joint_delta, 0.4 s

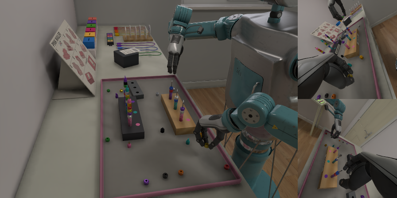R joints 78 46 -48 132 79 -85 21, 422 -108 169, 1 0 -100, 54 84 1, 27, tips 15 26 125, 24 68 125, 7 68 126. L joints 39 75 -32 137 79 -59 -2, 398 229 60, 0 0 -100, -57 82 0, 8, tips 15 -35 124, 24 -56 125, 6 -59 125. Torso joints 204. Base. Camera 686 693 547, -17 -83 -54, -98 18 3

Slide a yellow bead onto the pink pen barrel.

R336667533536541634294501t500500500i500500500m500500500 L715290445496468279651492t501491497i499504499m500505498 T499
